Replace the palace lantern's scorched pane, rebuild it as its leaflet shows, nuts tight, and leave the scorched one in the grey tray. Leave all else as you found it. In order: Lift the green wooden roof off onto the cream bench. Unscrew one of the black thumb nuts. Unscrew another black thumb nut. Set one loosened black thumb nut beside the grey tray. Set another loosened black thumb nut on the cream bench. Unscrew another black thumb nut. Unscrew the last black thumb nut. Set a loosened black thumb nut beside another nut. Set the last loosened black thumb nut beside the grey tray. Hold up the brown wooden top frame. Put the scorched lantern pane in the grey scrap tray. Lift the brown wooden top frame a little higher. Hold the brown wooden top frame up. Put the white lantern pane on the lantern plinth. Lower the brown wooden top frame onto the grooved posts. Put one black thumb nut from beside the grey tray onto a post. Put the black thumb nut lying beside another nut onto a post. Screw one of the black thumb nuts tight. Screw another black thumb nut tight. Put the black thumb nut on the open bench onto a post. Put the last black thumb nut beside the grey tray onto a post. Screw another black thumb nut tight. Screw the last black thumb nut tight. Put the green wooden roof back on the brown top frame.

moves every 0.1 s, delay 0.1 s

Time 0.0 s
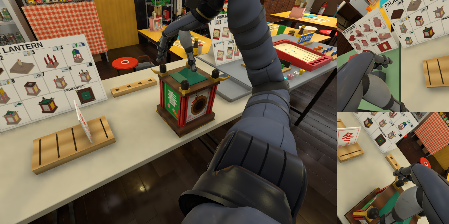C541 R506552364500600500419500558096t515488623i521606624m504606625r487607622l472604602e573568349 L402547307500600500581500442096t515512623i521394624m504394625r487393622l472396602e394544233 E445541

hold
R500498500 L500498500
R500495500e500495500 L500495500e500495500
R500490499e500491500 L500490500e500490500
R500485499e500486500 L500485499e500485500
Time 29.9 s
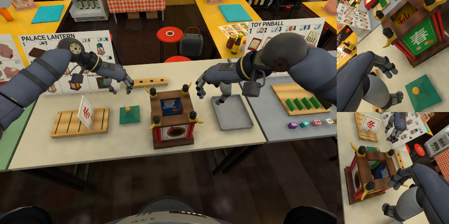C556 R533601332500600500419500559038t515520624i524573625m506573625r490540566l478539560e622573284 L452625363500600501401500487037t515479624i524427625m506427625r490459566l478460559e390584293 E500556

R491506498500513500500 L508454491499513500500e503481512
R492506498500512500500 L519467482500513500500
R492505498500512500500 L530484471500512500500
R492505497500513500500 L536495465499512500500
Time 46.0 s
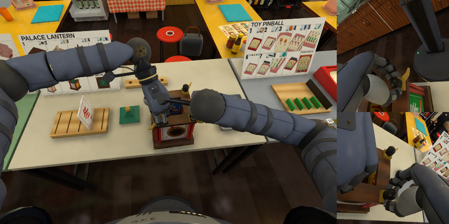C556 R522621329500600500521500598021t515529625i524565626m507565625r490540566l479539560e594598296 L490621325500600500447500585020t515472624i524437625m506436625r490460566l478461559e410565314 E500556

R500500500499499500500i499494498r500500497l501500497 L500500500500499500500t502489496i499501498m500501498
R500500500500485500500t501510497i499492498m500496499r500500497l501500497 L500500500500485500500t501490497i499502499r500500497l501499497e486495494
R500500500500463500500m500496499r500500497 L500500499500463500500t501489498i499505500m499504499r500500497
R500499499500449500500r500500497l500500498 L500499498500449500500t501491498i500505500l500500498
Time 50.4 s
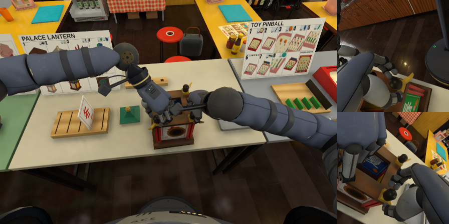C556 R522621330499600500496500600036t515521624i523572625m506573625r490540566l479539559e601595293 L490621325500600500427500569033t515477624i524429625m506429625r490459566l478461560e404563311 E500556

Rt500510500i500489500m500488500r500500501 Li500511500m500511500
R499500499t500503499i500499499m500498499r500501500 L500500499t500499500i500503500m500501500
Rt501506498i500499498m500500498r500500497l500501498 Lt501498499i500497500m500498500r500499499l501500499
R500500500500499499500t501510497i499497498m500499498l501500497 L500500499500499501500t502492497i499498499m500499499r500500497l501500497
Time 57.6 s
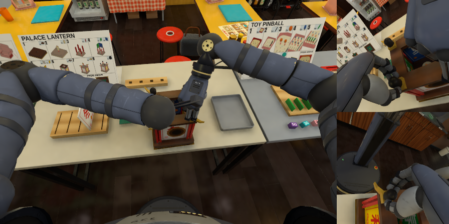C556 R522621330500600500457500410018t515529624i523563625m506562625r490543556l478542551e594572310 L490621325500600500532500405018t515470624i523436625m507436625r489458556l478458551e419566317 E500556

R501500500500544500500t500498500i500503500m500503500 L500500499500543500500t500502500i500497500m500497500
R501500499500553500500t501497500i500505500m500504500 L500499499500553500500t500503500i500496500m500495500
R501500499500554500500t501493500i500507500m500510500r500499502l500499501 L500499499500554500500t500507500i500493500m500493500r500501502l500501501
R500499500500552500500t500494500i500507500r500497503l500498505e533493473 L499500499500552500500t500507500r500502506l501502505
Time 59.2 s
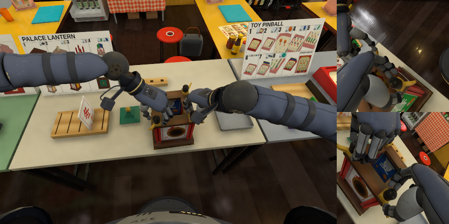C556 R523621330500600500455500589038t514521624i523573625m506574625r490540566l479539559e612586289 L490621325500600500405500533037t515479624i523427625m507428625r490459566l478461559e396558307 E500556

R500500501500550499500i500499500m500497500 L501500501500551500500t501493499i500502500m500503499r500500498l501500498
R499500500500531499500t500509500i500491500m500490500 L501500500500531500500t500494500i500505500m500506500r500501500l501500500
R499499499500510499500t500510500i500489500m500489500 L500499500t500490500i500512500m500511500r500500501
Rt500509500i500490500m500495500 Lm500509501r500500501l500500501
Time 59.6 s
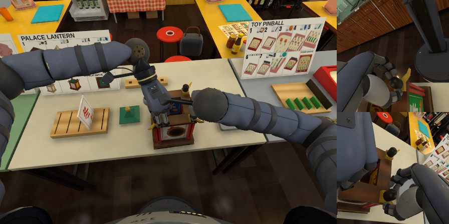C556 R522620329499600500521500598025t515527624i523567625m506566626r490540566l479539559e594596297 L490621325501600499447501585026t515473624i523431625m507433625r490460565l479461559e410563314 E500556

R499500499500499499500t500498500i500498500m500499500 Lt500499500i500501500m499500500
Rt500504498m500497498r500500499 Lt501494498i500499499m500500499r500500498l500500499
R500500500500495500500t501509497i499497498m500494497r500500497l500501498 L500500501500496501500t501489497i499500499m500502498r500500497l501500497
R500500500500478500500t501512497l501500497e524486493 L500500500500478501500t501490497i499503499e483495492
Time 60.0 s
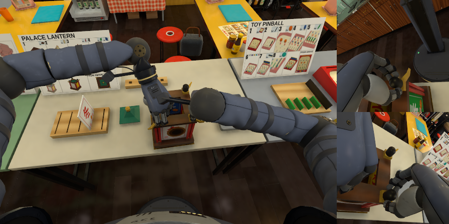C556 R522620330500600500520500598020t515528624i524563625m507563625r490540566l479539559e595596297 L490621325500600500446500584020t515470624i524434625m506436625r490460565l479461559e410563314 E500556

R500500499500460500500i499496499r500500497l501501497 L500500499501459500500t501490497i499506498m500506498r500500497l501500497
R500499498500451500500t500511497r500500497l501501497 L500499498501451500500i499507498r500500497
R500499499500450500500t500512497i500494499m499495499r500500497 L500499499500451499500t502490497m499506498l500500498e467488480
R501500500500456501500r500500497l500500498 L500499500500457499500t502489497i500505499r500500497l500500498e476481485
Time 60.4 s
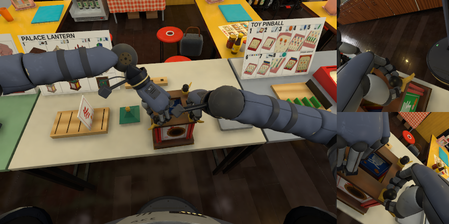C556 R522621330501600500461501592019t516530624i523564625m507562625r490540562l479540556e611586290 L490621325499600500408499539018t514469624i523435625m507437625r490460561l479461555e396559307 E500556

R501499500500462501500r500500497l500500498 L500499500500462499500l500500498e485479490
R501500500500465501500l500500498 L501499499500465499500
R500500500499467501500e508477503 L501499498500467499500i499505499r500499498l500499498e495486496
R500500500499468501500r500501498l500501498e505471508 L500500499500469500500
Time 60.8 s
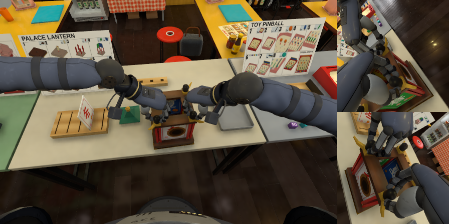C556 R522621329501600500417500555018t516530624i524564625m506562625r491540559l479540553e617577288 L490621325500600500402500482017t514469624i524436625m506437625r490460559l479461553e391552303 E500556

R501500500500468501500 L500500499500469500500
R501500500500465500500 L501500499500465500500t503489497r500499498l500499499
R500500500500461500500t500509497r499501499l500501499 L501499500500460500500
R500500500500457500500t500510497 L501500501500456500500
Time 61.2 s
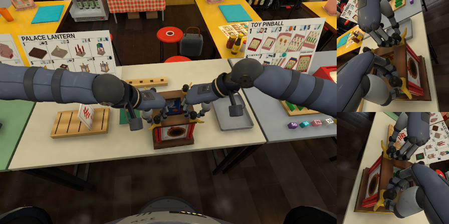C556 R523621330501600500400501506018t516530624i524564625m506562625r491541557l478541551e615573293 L490621325500600500423500436017t514469624i524436625m506437625r490459557l478459552e392558304 E500556

R500500499500453500500t500511497i498493498r499502499 L501500501500452500500r499498499l500499499e531520519
R500499499499458500500t500510497i499494498 L501499501500457501500
R501499500499469500500t500509498i499495498m501496498 L501498500501469501500
R500498500500478500500t501510497m501495498 L501498500500477501500e523506512
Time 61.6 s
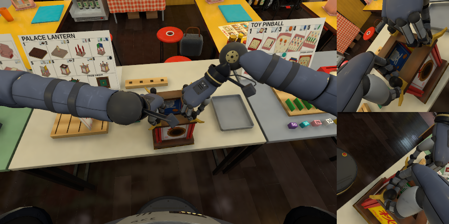C556 R522621329500600500416500446018t514530624i524563625m506562625r490542556l478542551e604574302 L490621325501600500477500403017t514469624i524436625m506438624r490457556l478458551e404565311 E500556

R500497500501481500500e486495512 L500497500500480501500
R500497500500481500500t502511497 L500496500500481501500
R501497500500481500500 L500497500500481501500
R500496500500481500500 L500497500499480501500e520499509
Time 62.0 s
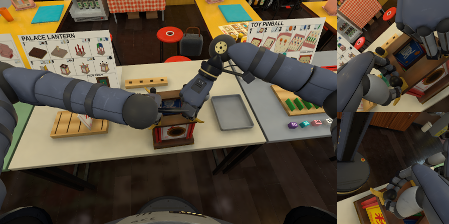C556 R522619330500600500434500425018t514529624i524563625m507562625r490543556l478542551e600573306 L490619325501600500504500400017t515469624i524435625m506438624r490457556l478458550e411566314 E500556

R499496500500481499500m499495498 L500496499499480501500e521486511
R499497500500485499500 L499497499500485501500e517486508
L500498500
R500499500500499500500
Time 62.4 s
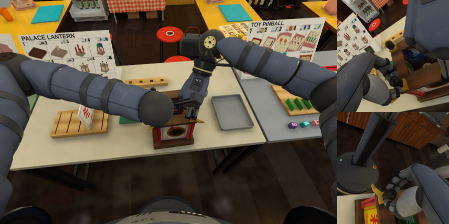C556 R522618330500600500457500410018t515530624i524563625m506562625r490543556l478542551e593572310 L490618325500600500532500405017t515469624i524435625m506438624r490457556l478458550e419563318 E500556

hold
hold
R501491500500508500500 L499491500500507500500e492483500
R504483500500517500500 L496483500500516500500e483476496
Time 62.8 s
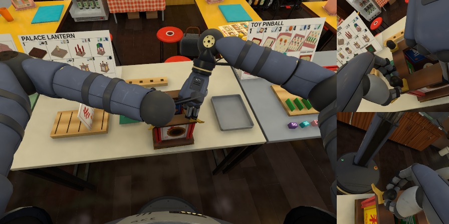C556 R522616330500600500453500412018t515530624i524563625m506562625r490543556l478542551e595571309 L490617325500600500528500404017t515469624i524435625m506438624r489457556l478458550e418560317 E500556

R514483502500525500500 L486483500500523500500e462478487
R525488504500530500500e537493477 L476487500500528500500i499506498m501503499e445483474
R532493507500532500500 L467492501500531500500e434488462
R536498508500532500500 L462497502500532500500e432491450
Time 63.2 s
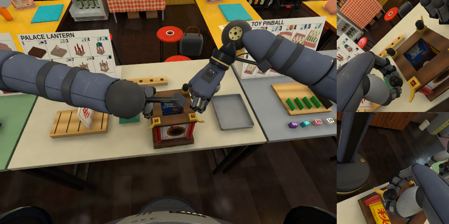C556 R532611332500600500420500440018t515530624i524563625m506562625r490543556l478542551e609568300 L480611326499600500487500401017t516469624i524435625m506438625r489457556l478458550e396552307 E500556

R537502508500532500500 L462503501500531500500e438497444
R536503508500531500500t502512497i499494498 L465506501500529499500e451498444
R531512507500527500500 L471517502500523499500
R525523506500521500500 L478529502500515500500
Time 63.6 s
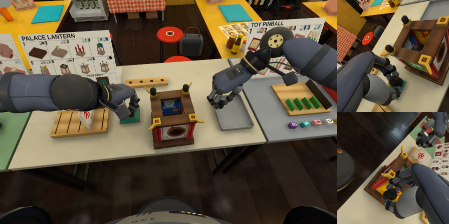C556 R548613335500600500402500482018t515530624i524563625m506562625r490543556l478542551e623566285 L465614327500600500447500415017t516469624i524435625m507437625r489457556l478458550e375552286 E500556

R515536504500511500500 L488540501500507500500
R506547502 L496547501
R501551501 L499550501
R500551501 L499550500e507523506
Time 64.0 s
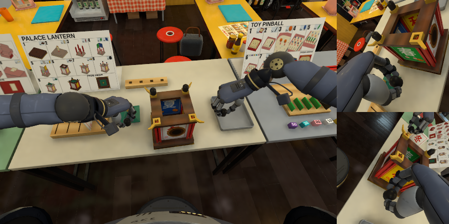C556 R552630336500600499400500492018t515530624i524563625m506562625r490543556l478542551e624571281 L462631327500600500442500419017t516469624i524435625m507437625r489457556l478458550e373558283 E500556

R500551499501500500500 L500549499500500500500e508522507
R500550499e492517502 L501548500e509525506
R500550499e490518503 L501548500e509527503
R500548500e489520503 L500546500e509526502
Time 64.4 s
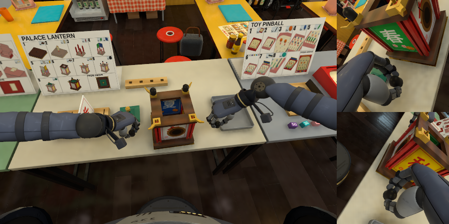C556 R552655336500600500400500492018t515530624i524563625m506562625r490543556l478542551e620581282 L462656327500600500442500419017t516469624i524435625m507437625r489457556l478458550e378572286 E500556

R500540499 L499537500
R500529500 L500527500
R500520500 L500518499
R500514500500501500500t501508498i499495499m500496499 L500513499500501500500t500492498i499505499m500503499
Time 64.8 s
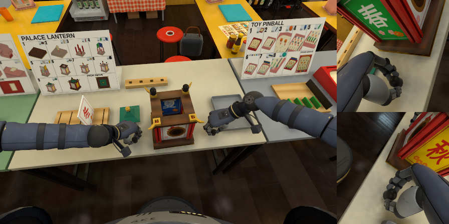C556 R552669336500600500400500492018t515530624i524563625m506562625r490543556l478542551e616588283 L462669327500600500442500419017t516469624i524435625m507437625r489457556l478458550e381580286 E500556

R500507500t500503500i500498500m500499500 L500507500t500497500i500502500m500501500
R500502500t500499500i500501500m500501500 L500502500500500500500t500501500i500499500m500499500
R500500500500499500500t500498500i500502500m500502500 Lt500502500i500498500m500498500
Rt500497500i500504500m500504500 Lt500503500i500496500m500496500
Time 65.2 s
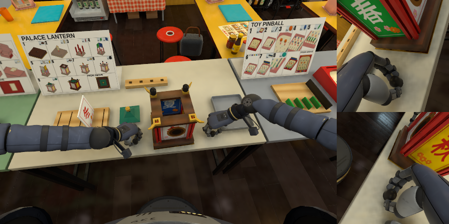C556 R552671336500600500400500492021t515528624i524564625m506563625r490543556l478542551e615589283 L462671327500600500441500419021t515470624i524434625m507436625r489457556l478458550e382581286 E500556

Rt500496500i500505500m500505500 L500500500t500504500i500496500m500496500
Rt500494500i500507500m500509500r500500503l500498504 Lt500507500i500494500m500492500r500502504l501502504
Rr500499504l500499503 Lt500507500i500496500r500501504l500501503
Rr500498507l501498506 Lr500502507l501502506
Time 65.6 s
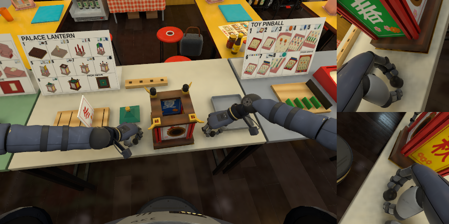C556 R552671336500600500400500492034t515522624i524571625m506572625r490542558l478541553e615589283 L462671327500600500441500419034t515477624i524428625m507429625r490458559l478459553e382581286 E500556

R500499500t500498500r500499504l500500503 L500499500r500500504l500501503
R500490500i500501500r500501504l500500503 L500490500r500500504l500500502
R500477500500501500500r500500502l500500502 L500478500r500500502l500500502
R500463500501506500500r500500502 L500466500500506500500r500500502
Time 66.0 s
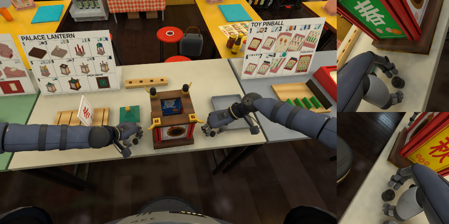C556 R552666336500600500400500493037t515521624i524573625m506573625r490542564l478540557e617587282 L462666327500600500441500419037t515479624i524427625m507427625r490459564l478460557e380578286 E500556

R500454499500513500500e519474490 L500457499500513500500r500500502e490462504
R500450499500517500500r500500501l501500501e520471489 L500451500500518500500l501500501e491452505
R500449499500518500500r500499501 L500450500500520500500r500501501l501500501e493449504
R500449500500518500500l501499501 L500450500500520500500e495452501
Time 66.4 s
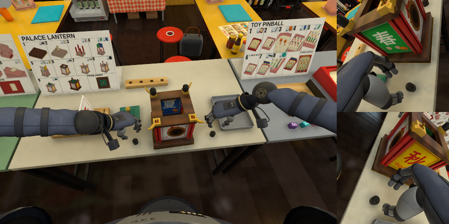C556 R552645336500600500401500516038t515521624i524573625m506573625r490541565l479540559e625575277 L462646327500600500423500436037t515479624i524427625m507427625r490459565l479460558e377560288 E500556

R500449501499518500500r500499501e507488493 L499450500500520500500l500500501e498452499
R500451500499518500500e510480489 L499452500499520500500e499461495
R500453499500518500500e509475491 L500454502499519500500e496479491
R497453502500519501500 L502454503500520500500e495491492
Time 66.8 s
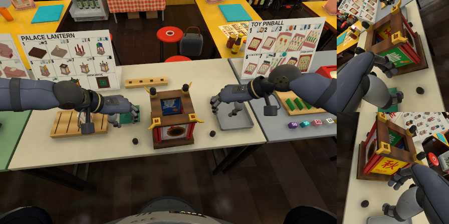C556 R552623336500600501409500543038t515521624i524573625m506573625r490540566l479539559e630566272 L461625327500600500408500461037t515479624i524427625m507427625r490460566l478460559e375544285 E500556

R491454505499521500500 L503453504500522500500
R481464514500522500500 L511461514499524501500
R469482524500522500500 L521476528499525501500
R462495531499521500500 L528489538499524500500
